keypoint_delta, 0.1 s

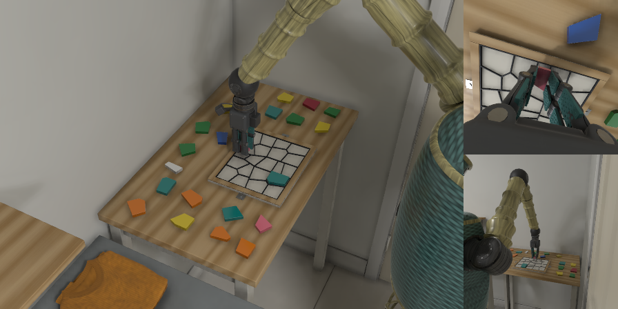R 26 1120 1314, 0 100 0, 48 0 88, 23. Base. Camera 1173, 0 66 75, 100 1 0

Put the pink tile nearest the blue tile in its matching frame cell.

R500505499502501506498500499 B500500500
